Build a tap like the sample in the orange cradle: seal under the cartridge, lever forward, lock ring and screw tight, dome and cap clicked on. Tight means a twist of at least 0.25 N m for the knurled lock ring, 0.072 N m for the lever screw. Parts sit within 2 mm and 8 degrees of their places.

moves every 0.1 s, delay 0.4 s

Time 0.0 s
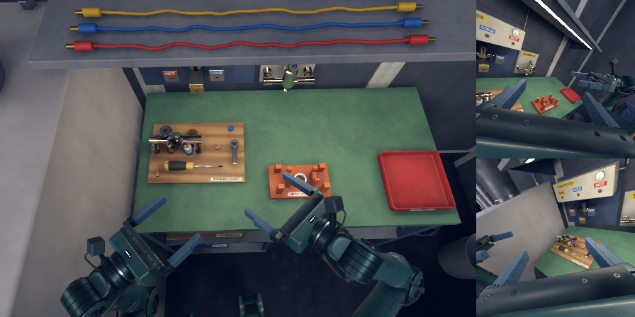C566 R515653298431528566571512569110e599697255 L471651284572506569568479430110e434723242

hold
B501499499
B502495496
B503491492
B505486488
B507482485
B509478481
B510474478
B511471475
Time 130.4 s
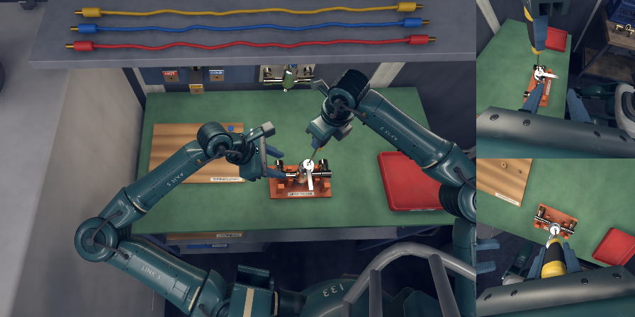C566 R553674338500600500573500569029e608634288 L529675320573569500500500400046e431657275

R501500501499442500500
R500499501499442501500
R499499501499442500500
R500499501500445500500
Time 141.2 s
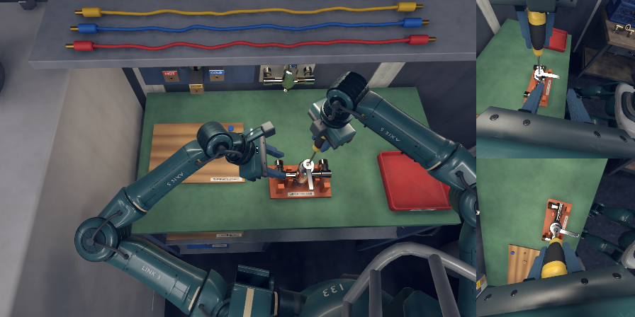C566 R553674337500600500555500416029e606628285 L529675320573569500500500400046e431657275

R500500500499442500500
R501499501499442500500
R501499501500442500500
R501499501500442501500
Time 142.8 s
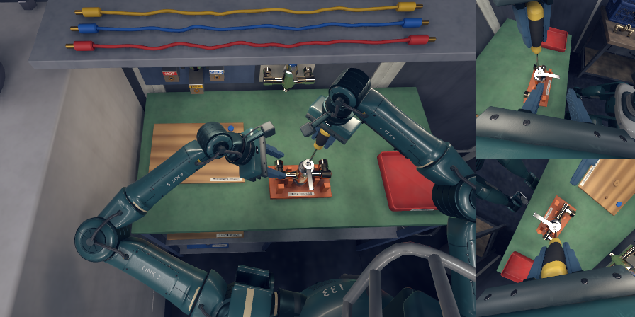C566 R554674339500600500420500559029e608638290 L529675320573569500500500400046e431657275

R500500499500499500500
R499501498500496500500
R499501497500493500500
R498502496500492500500
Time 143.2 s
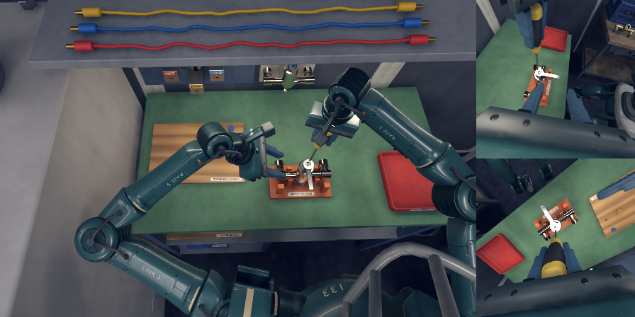C566 R554674339500600500406500533029e608638290 L529675320573569500500500400046e431657275

R498502497500494500500
R499506498500496500500
R500509499500502500500
R501506500500523500500
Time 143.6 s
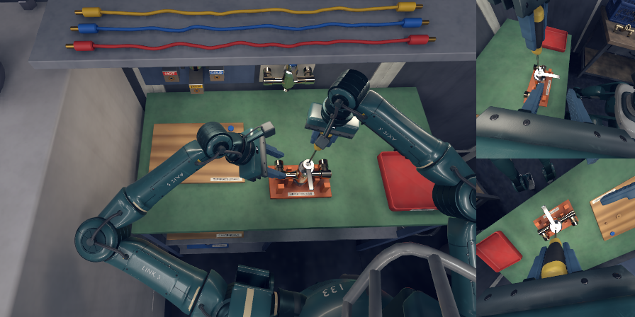C566 R554674338500600500403500526029e608638290 L529675320573569500500500400046e431657275

R501503500500543500500
R501502500500552500500
R500502499500553500500
R500502499500553499500
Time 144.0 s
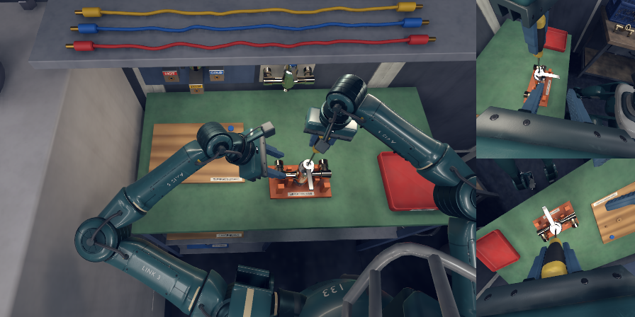C566 R553676337500600500404500527029e609639291 L529675320573569500500500400046e431657275

R500502499500555499500
R500502500500554500500
R500502500500553500500
R500502499500554500500
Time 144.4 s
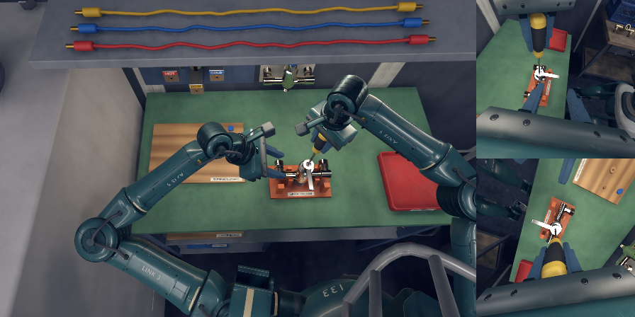C566 R553677337500600500450500586029e610638290 L529675320573569500500500400046e431657275

R500502499500555499500
R499502500500555499500e498492496
R499502500500554499500
R499502500500554499500
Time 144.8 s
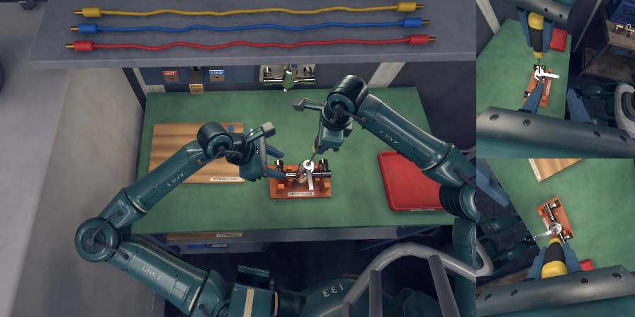C566 R553677337500600500528500596029e610636289 L529675320573569500500500400046e431657275

R499502500500554500500
R499502500500554500500
R499502500500551500500
R499502500500532500500
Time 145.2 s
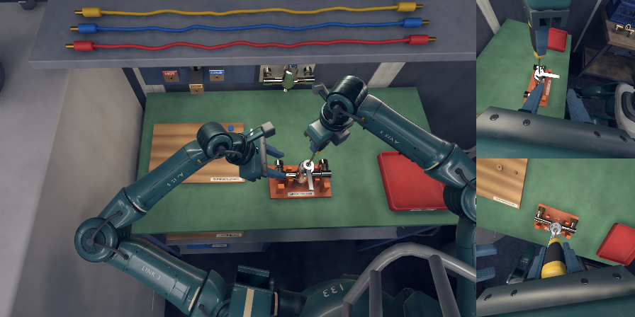C566 R553677337500600500589500545029e609633288 L529675320573569500500500400046e431657275

R499502500500512500500
hold
hold
R500498500500496500500
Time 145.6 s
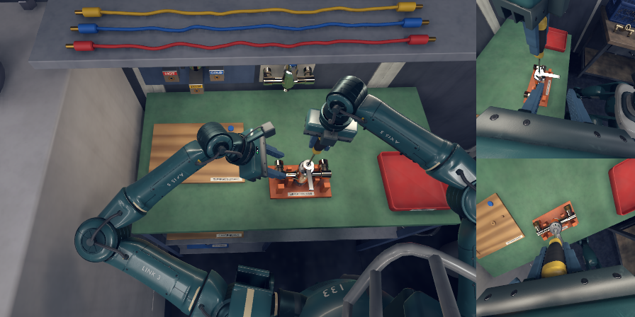C566 R553677337500600500596500473029e609631287 L529675320573569500500500400046e431657275

R500493500500490500500
R500490500500479500500
R500491499500468500500
R500495498502458501500
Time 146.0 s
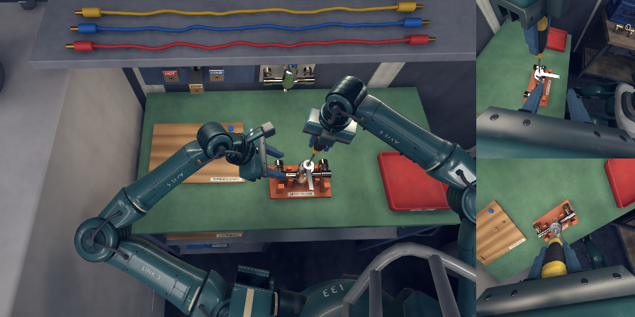C566 R553677336500600500595500470029e609630287 L529675320573569500500500400046e431657275

R499498498505452503500
R498499496506449505500
R497500495505449505500
R496501494505449505500
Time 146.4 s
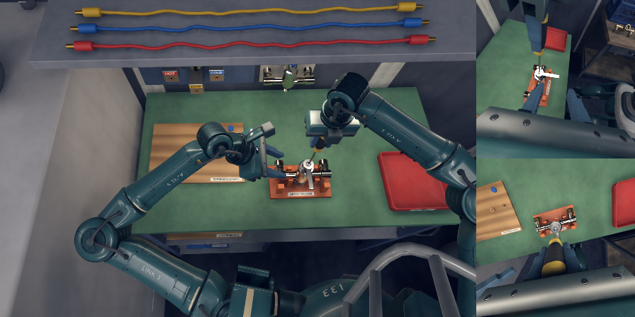C566 R553673336500600501600500507029e608630287 L529675320573569500500500400046e431657275

R496502494505449506500e517508503
R497503493506449506500
R496503492508449505500
R495504493511450506500
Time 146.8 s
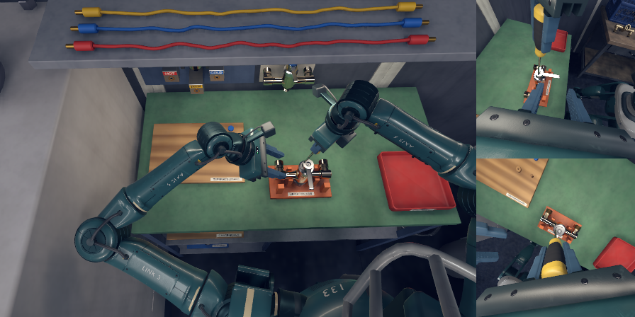C566 R552673334491599506567502574029e616632288 L529675320573569500500500400046e431657275

R494504493513450508500
R493505491514452509500
R492508490516452510500
R491511489519453512500
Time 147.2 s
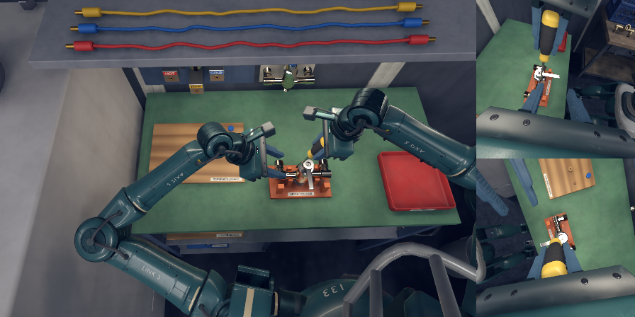C566 R550674331478597506496493600029e623637289 L529675320573569500500500400046e431657275

R490512489520455513500
R490512489519460513500
R491511489516466513500 L501501500500500500496
R493508492512475511500 L509509500
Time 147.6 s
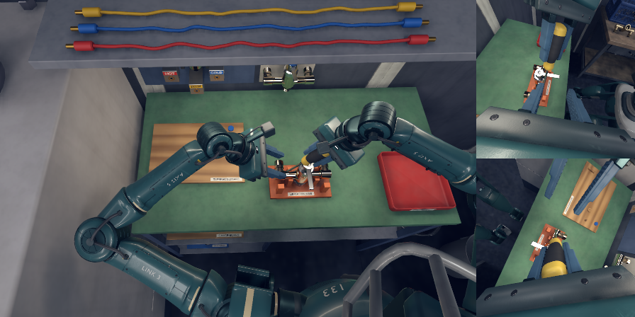C566 R546677328460591506434467568029e631646290 L529675320573569500500500400046e431657275

R495506494508484508500 L518517500
R498503497504492505500 L523522501
L524523501
R500500500 L520519500
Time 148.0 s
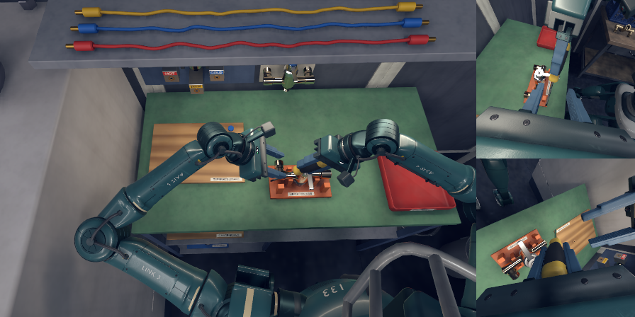C566 R543682323441581502420441512029e639660290 L529676320573569500500500400041e431657275

L514513500500500500460
L507507500500500500460
L503502500500500500462
hold
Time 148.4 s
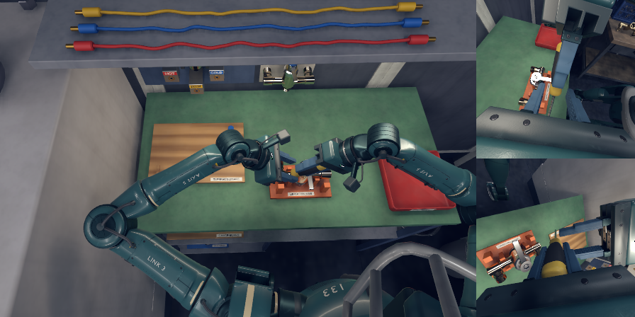C566 R542683322436577500423436500029e641665290 L538684320573569500500500400042e434657281

hold
R500499500500499500500
hold
hold
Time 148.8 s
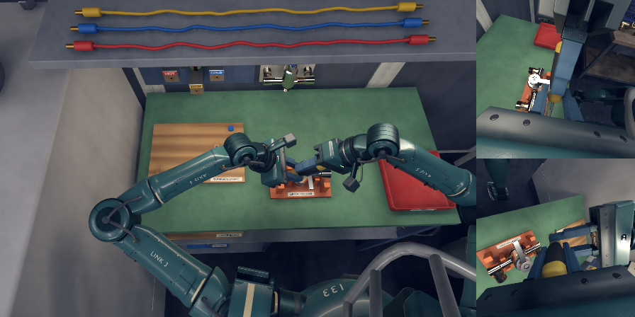C566 R542684322436577500423436501029e641665290 L542688320573569500500500400027e436657284

hold
hold
R499500499
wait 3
R499500499500500500527
hold
hold
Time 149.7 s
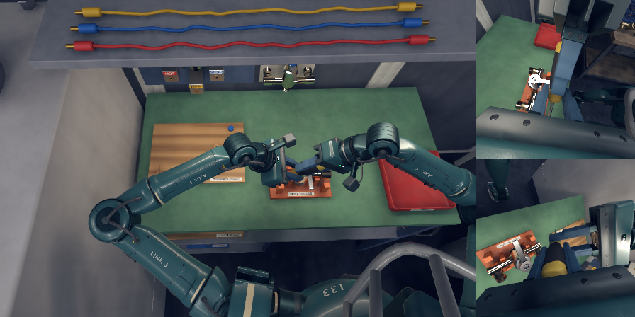C566 R542683322436577500423436500029e640665290 L542688320573569500500500400026e436657284

hold
L500500500
hold
R505495500
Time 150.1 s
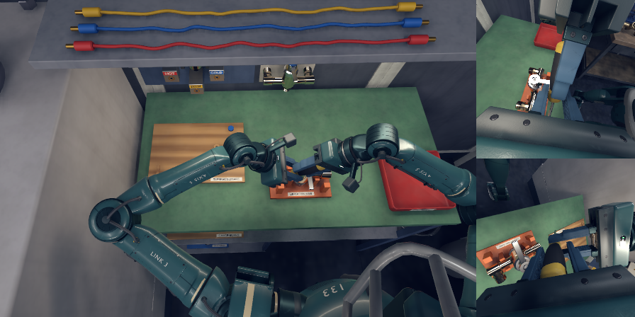C566 R541683322436577500423436500047e640665290 L542688320573569500500500400026e436657284

R513485500
R522473501
R531463501e516481492
R537464500498505499500e522480488 L494501503500495501500
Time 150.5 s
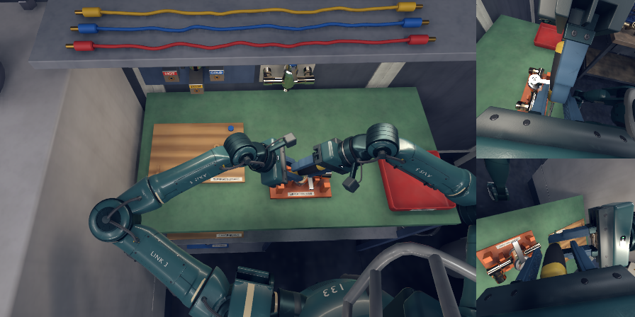C566 R541683322436577500423436500056e640665290 L542688320573569500500500400026e436657284

R540474498493515496500e526480484 L484502507500487503500
R538488496489524495500 L474503512499479506500
R534499496486529495500 L464505516498472508500
R531506496485530497500 L460507517497469508500
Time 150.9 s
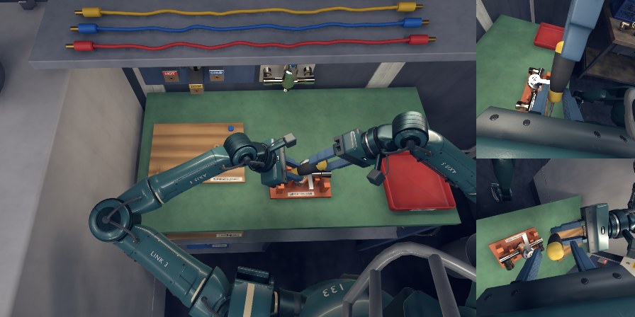C566 R553670322436577501423436501056e645660288 L542688321573569500501500400026e436657284

R531508495484531499500 L458509517496467508500
R530508495484531501500 L460510516495466507500
R530506495485530502500 L462510515494466507500
R525505495487525503500 L463512513493467506500
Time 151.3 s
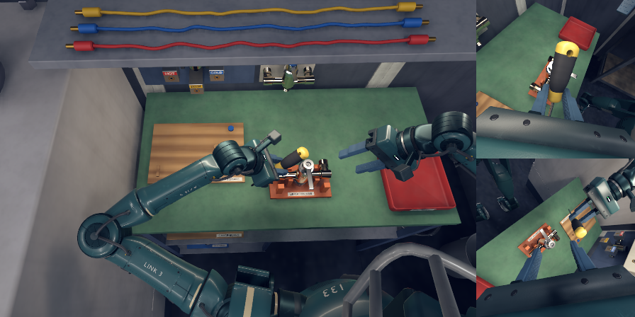C566 R568666320443582509427444540056e656653280 L529690327562575523535500406026e432658277

R519504497490519504500 L464514512492467505500e501495501
R512503498494512503500 L465516511492466504500
R506502499 L466516510492466504500
R501501500499501500500 L468519508491466503500
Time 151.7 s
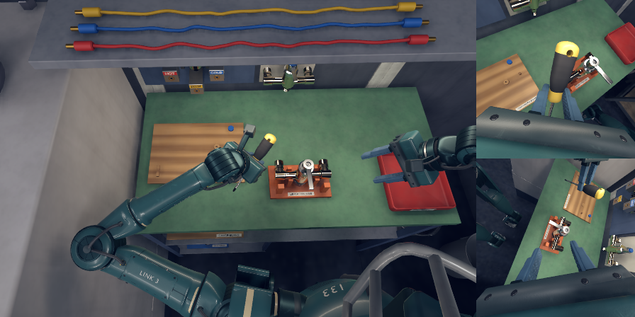C566 R582669318446583516456457579056e667653271 L512694334536583542576500435026e429660271

L470519508491466501500
L471520507491466500500
L473520506491467499500
L473520505491467498500
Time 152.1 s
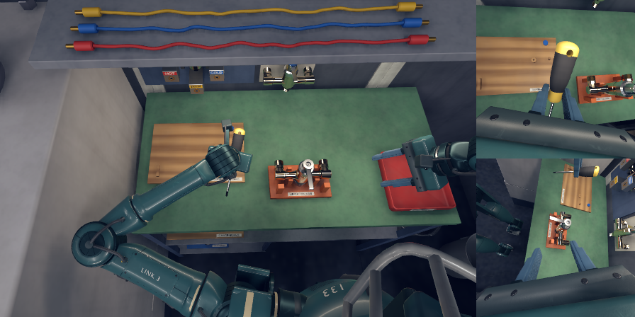C566 R586670317445582517470462587056e672654266 L497701339509590543598500481026e430658273

L474520505492467496500
L474520505493466495500e503499505
L475519506494467495500
L476518506494467494500
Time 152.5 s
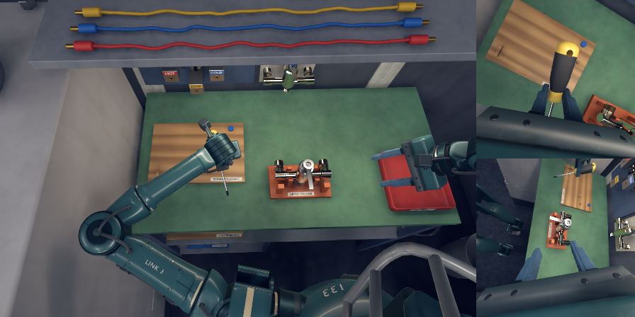C566 R586671317446582517470462588056e671654266 L485710342490595530595500531026e432658277

L476520506495467493500
L476520507496467493500
L476520507497467493500
L478524507498468493500
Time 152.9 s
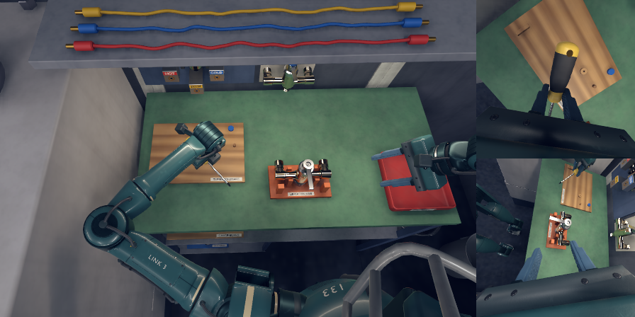C566 R586671317446582517470462588056e671654266 L474718345486598513568500574026e433658280

L481532506499472493500
L486536504500480495500
L494532502
L499524501
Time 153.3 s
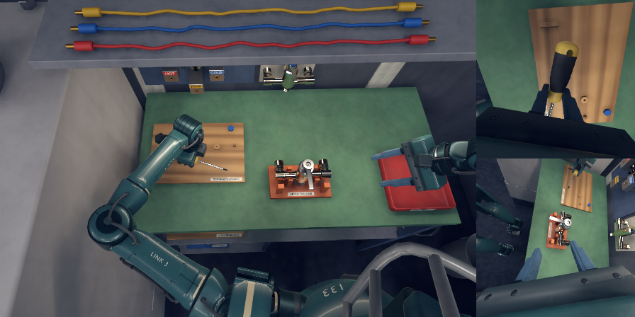C566 R586670317446582517470462588056e671654266 L463728348494600501523500597026e434661281

L500516500
L500509500
hold
hold
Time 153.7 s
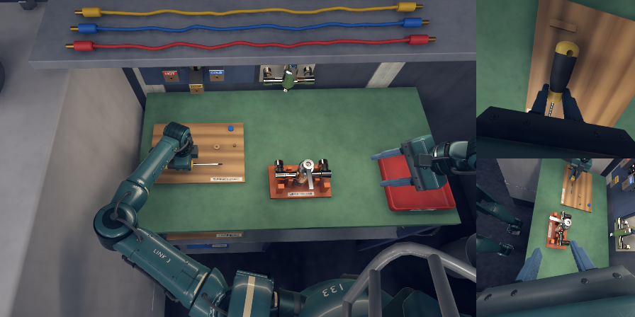C566 R586671317446582517470462588056e671654266 L459742350500600500500500600026e434665282

hold
hold
L500501500
R500500501
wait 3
L500501500500500500515
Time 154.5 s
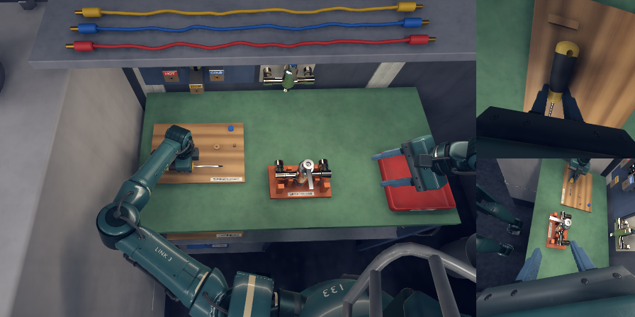C566 R586670317446582517470462588056e671654266 L459745350500600500500500600026e435666283

L500501500500500500513
hold
hold
hold
hold
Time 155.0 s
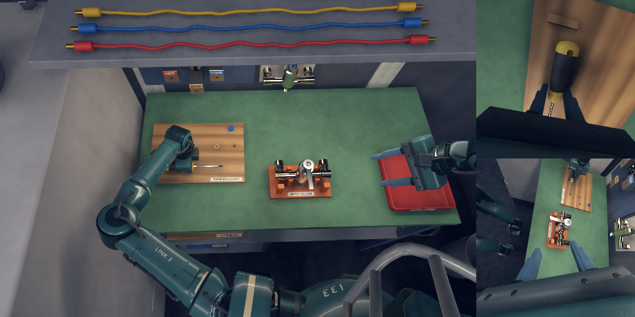C566 R586671317446582517470462588056e671654266 L459745350500600500500500600030e435666283

L500482500e499493496
L502465502500501501496e498488496
L511466509500509508500
L520477517501519515500
L526488523503525520500
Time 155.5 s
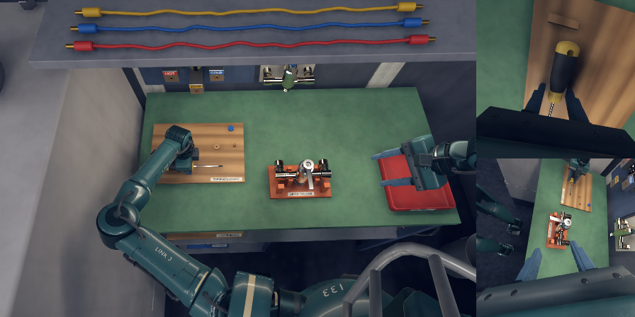C566 R586671317446582517470462588056e671654266 L459745350500600500500500600039e435666283

L528495526505527522500
L530498528508528522500
L531498528510527521500e527492525
L533497530512528520500
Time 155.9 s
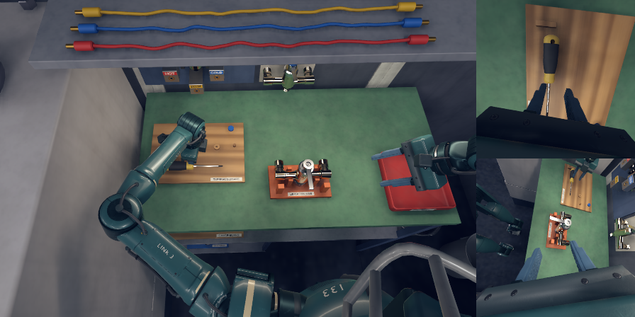C566 R586670317446582517470462588056e671654266 L463732354488599502514500599035e438661286

L534497531514527518500
L539500533515526516500
L541502533515523513500
L534504526511516508500
